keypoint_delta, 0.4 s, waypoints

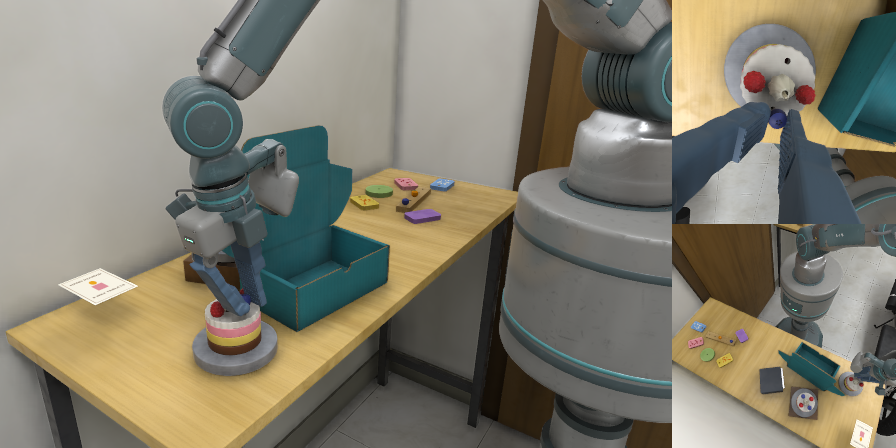R -109 340 593, 14 98 16, 61 -21 76, 15. Camera 434, 0 37 93, 100 -1 0

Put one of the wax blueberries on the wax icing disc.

R500509500502498503496500496
